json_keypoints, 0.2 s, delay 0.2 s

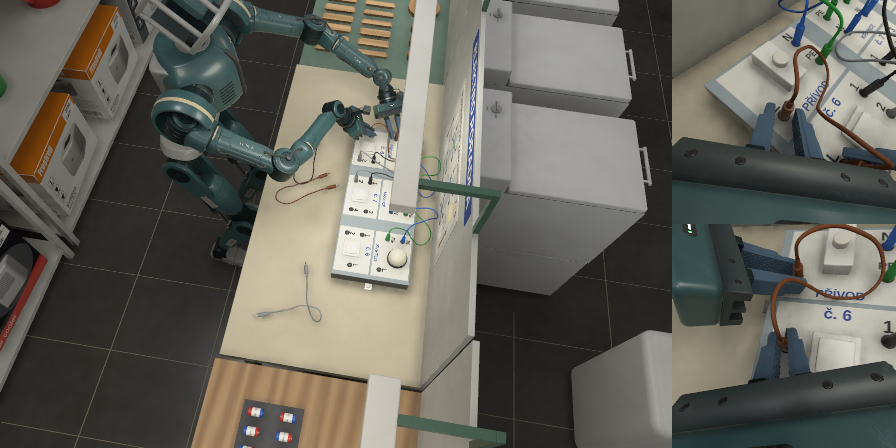R 580 99 61, 66 25 -71, 36 -93 0, 11. L 669 108 56, 40 -67 -63, -86 -51 0, 23. Base. Camera 602 -1094 1572, -5 47 -88, 99 17 3
{"right": {"points": [501.2, 69.6, 146.2, 574.4, 113.8, 60.5, 585.2, 85.2, 60.5]}, "left": {"points": [621.8, 188.1, 132.5, 651.0, 97.3, 56.6, 687.5, 119.2, 56.4]}, "base": [0.0, 0.0, 0.000]}

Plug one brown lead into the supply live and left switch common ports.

{"right": {"points": [501.7, 70.4, 145.6, 572.5, 119.8, 59.7, 587.4, 80.8, 59.6]}, "left": {"points": [622.1, 187.8, 134.1, 651.1, 97.0, 58.1, 687.8, 119.0, 57.9]}, "base": [0.2, 0.1, 0.000]}
